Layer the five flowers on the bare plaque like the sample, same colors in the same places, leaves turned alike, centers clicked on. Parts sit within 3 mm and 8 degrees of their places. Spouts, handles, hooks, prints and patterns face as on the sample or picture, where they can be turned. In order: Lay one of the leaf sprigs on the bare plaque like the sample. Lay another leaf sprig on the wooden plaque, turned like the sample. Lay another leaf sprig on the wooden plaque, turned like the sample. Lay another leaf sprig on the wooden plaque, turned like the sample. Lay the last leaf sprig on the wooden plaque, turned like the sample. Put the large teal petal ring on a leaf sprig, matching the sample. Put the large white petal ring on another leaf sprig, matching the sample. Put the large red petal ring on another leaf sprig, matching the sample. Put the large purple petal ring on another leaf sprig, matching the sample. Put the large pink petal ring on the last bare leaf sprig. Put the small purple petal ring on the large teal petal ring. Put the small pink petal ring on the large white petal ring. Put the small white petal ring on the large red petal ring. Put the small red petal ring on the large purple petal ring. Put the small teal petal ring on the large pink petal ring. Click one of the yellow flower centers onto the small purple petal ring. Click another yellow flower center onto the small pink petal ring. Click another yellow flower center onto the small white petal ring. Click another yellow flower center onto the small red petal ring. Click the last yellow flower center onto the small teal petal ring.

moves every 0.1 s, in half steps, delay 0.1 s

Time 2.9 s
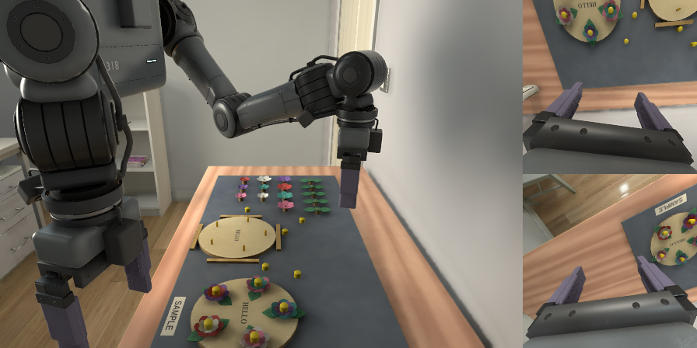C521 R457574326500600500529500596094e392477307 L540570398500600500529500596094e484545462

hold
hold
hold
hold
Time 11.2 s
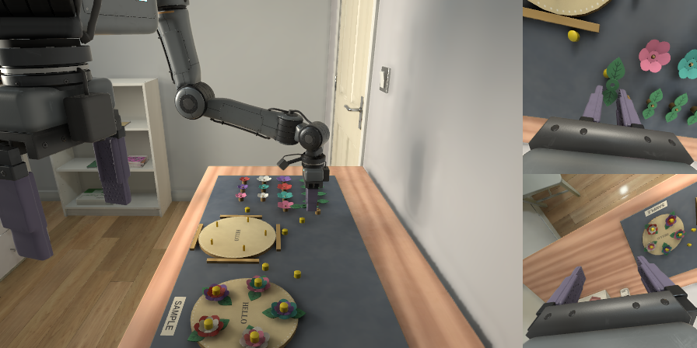C521 R456542324500600500529500596094e391445305 L532619479500600500503500600027e451543507

L420504432
L424506437
L429508443
L441510453
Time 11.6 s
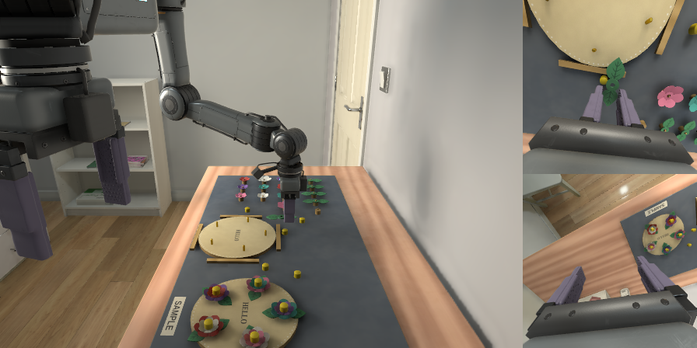C521 R456542324500600500529500596094e391445305 L515620465500600500503500600027e439544508

L456510464
L473506476
L484504485
L492502494
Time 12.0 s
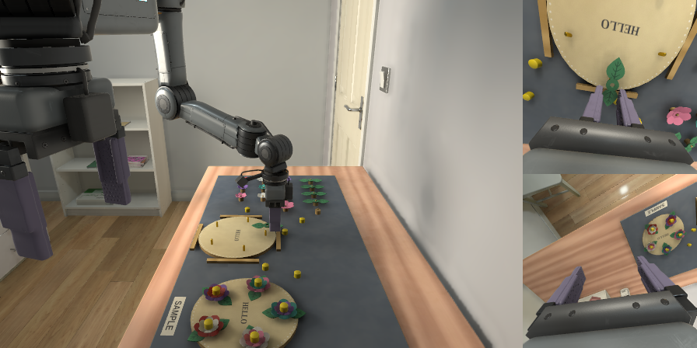C521 R456542324500600500529500596094e391445305 L507622458500600500503500600027e436544509

hold
hold
L500504500500498500500
L499508499500496500500
L499512499
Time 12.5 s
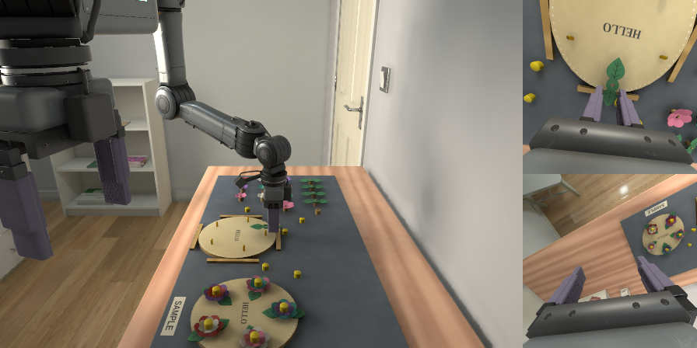C521 R456542324500600500529500596094e391445305 L506622457500600500503500600027e435544509

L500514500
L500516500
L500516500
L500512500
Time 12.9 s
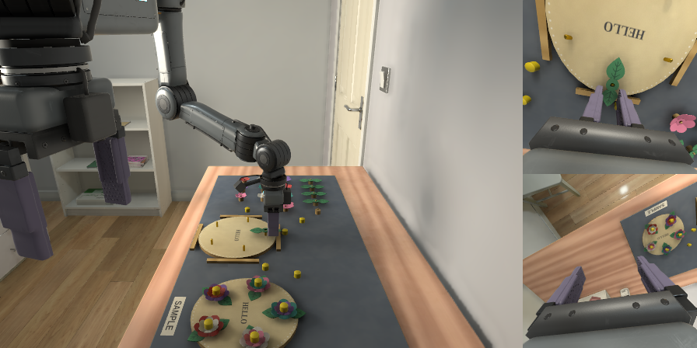C521 R456542324500600500529500596094e391445305 L506625457500600500501500600027e436544509

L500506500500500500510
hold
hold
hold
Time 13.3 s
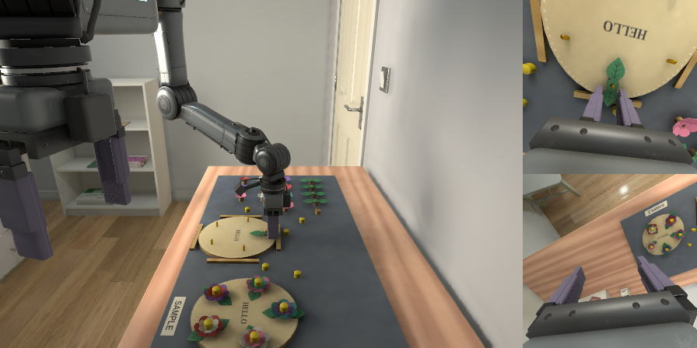C521 R456542324500600500529500596094e391445305 L506627457500600500502500600029e437544509

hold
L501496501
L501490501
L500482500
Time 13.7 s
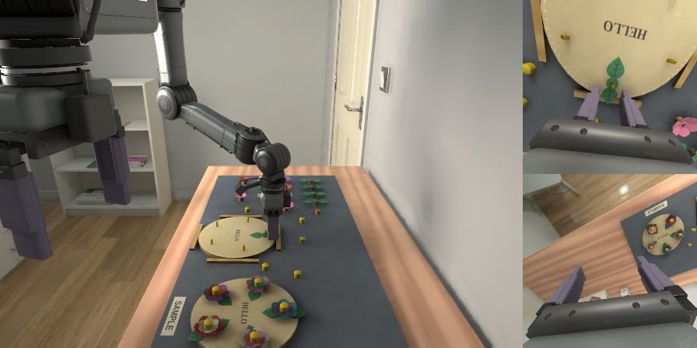C521 R456542324500600500529500596094e391445305 L506627457500600500501500600037e437544509

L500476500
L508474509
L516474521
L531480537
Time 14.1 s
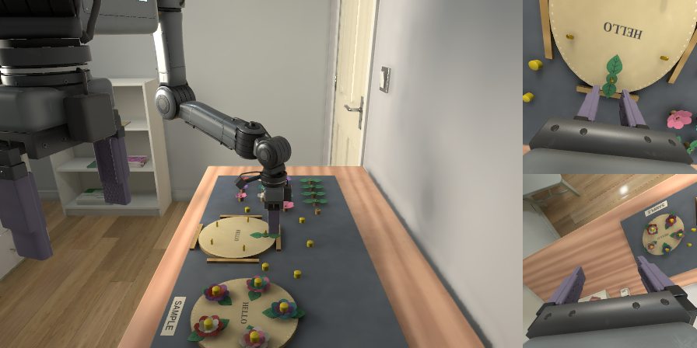C521 R456542324500600500529500596094e391445305 L506623457500600500501500600037e435544509

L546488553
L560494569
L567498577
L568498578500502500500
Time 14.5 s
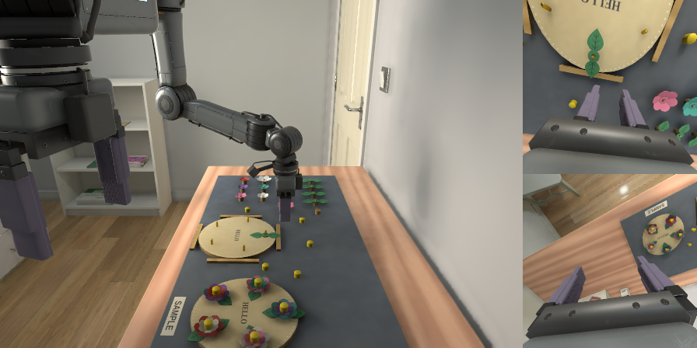C521 R456542324500600500529500596094e391445305 L516619469500600500501500600037e437544508

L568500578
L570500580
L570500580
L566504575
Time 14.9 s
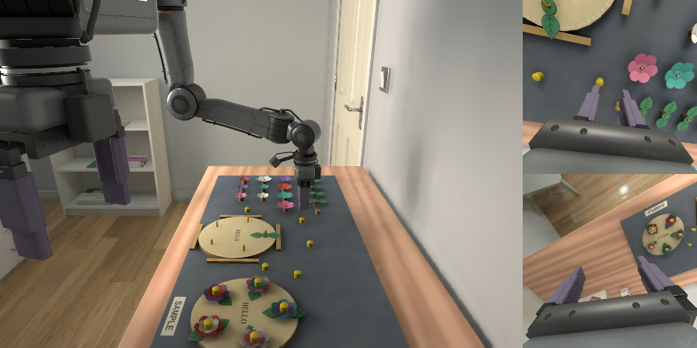C521 R456542324500600500529500596094e391445305 L531619487500600500502500600037e446544508

L556506568501502499500
L547506555
L536506543
L524504529
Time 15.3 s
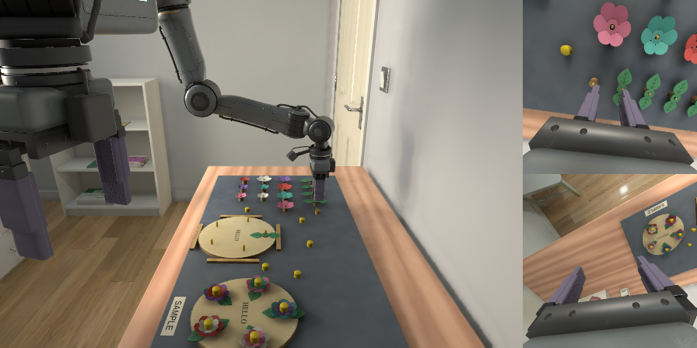C521 R456542324500600500529500596094e391445305 L542620501500600500503500600037e457542510

L515502516500500500500
L507502507
L503500503
hold
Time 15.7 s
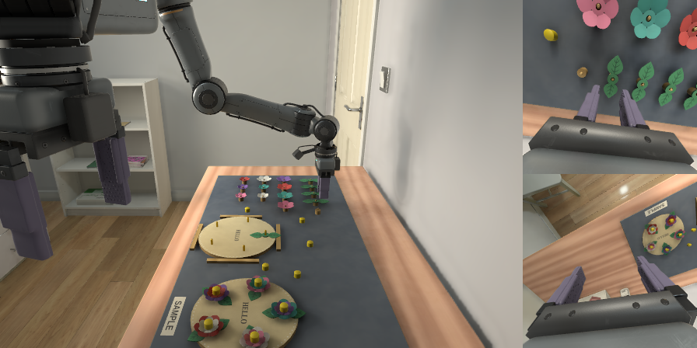C521 R456542324500600500529500596094e391445305 L547621506500600500503500600037e461541512

hold
L500508500
L500516500
L499520499
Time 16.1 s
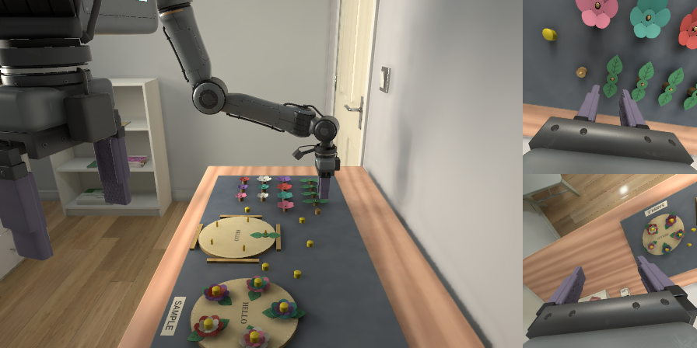C521 R456542324500600500529500596094e391445305 L547621506500600500503500600037e461541512

L500522500
L500520500
L500512500
L500506500
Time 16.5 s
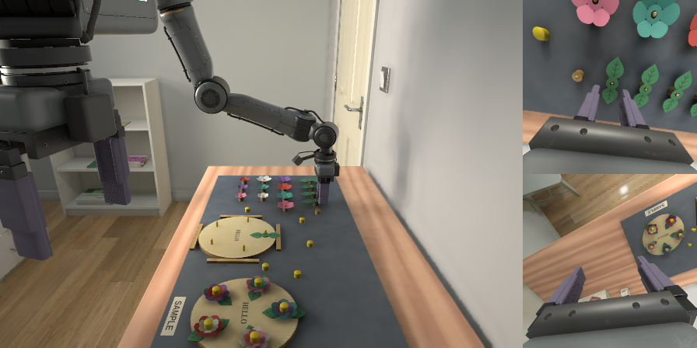C521 R456542324500600500529500596094e391445305 L547626506500600500503500600037e463540512

hold
hold
L500500500500500500489
hold
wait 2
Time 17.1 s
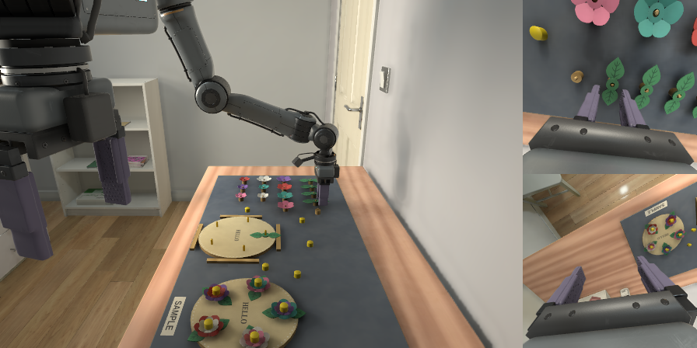C521 R456542324500600500529500596094e391445305 L547627506500600500503500600037e463540512

hold
hold
L500498500
L500496500
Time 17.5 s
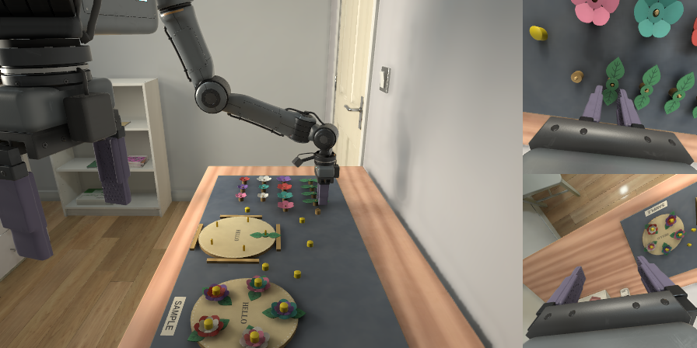C521 R456542324500600500529500596094e391445305 L547627506500600500503500600028e463540512

L500492500
L500484500
L499478499
L495476491500504500500
